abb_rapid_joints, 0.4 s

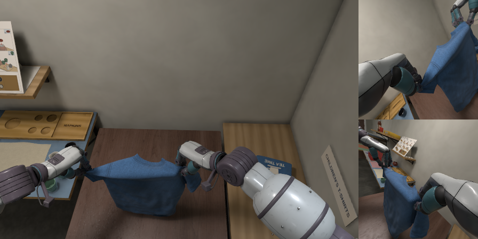R joints 88 95 -47 133 104 -44 14, 541 -291 404, 10 34 -93, 85 45 26, 0, tips 22 48 154, 31 65 156, 5 58 153. L joints 95 51 -52 139 54 -74 46, 592 46 385, 28 -19 -94, -77 54 -33, 0, tips 20 -47 153, 31 -63 155, 6 -61 154. Torso joints 421. Base. Camera 55 -253 1218, 66 -5 -75, -10 -100 -2
T_ROB_R: MoveAbsJ [88.0,95.2,-46.7,133.4,104.0,-43.5,13.9], vmax, fine, tool0;
T_ROB_R: g_MoveTo 0.0;
T_ROB_R: Set_thumb [21.8,48.1,153.9];
T_ROB_R: Set_index [31.5,64.7,155.6];
T_ROB_R: Set_middle [5.5,58.3,153.2];
T_ROB_L: MoveAbsJ [95.2,51.0,-51.6,139.4,54.1,-74.2,46.0], vmax, fine, tool0;
T_ROB_L: g_MoveTo 0.0;
T_ROB_L: Set_thumb [20.2,-47.2,153.5];
T_ROB_L: Set_index [31.1,-62.7,155.0];
T_ROB_L: Set_middle [5.9,-61.5,154.0];
Set_torso [421.0];
Set_base [0.0,0.0,0.0];

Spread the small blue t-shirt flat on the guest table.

T_ROB_R: MoveAbsJ [85.3,89.0,-47.5,128.6,97.7,-45.6,15.6], vmax, fine, tool0;
T_ROB_R: Set_thumb [25.4,83.6,137.8];
T_ROB_R: Set_index [27.9,38.9,143.8];
T_ROB_R: Set_middle [7.0,50.1,148.0];
T_ROB_L: MoveAbsJ [93.4,48.4,-55.2,133.4,51.8,-73.1,43.1], vmax, fine, tool0;
T_ROB_L: Set_thumb [25.2,-81.6,138.5];
T_ROB_L: Set_index [28.3,-39.5,144.3];
T_ROB_L: Set_middle [6.8,-51.7,148.6];
Set_base [-0.1,0.0,0.0];
